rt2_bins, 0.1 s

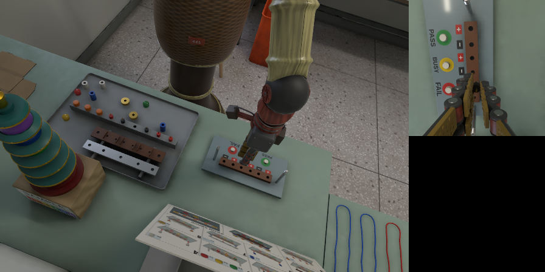R 667 176 107, -2 0 -100, 97 -26 -2, 9. Base. Camera 1016 -1 743, -53 8 -84, -6 99 13

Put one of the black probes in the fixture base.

0 128 128 125 128 127 128 255 128 128 128
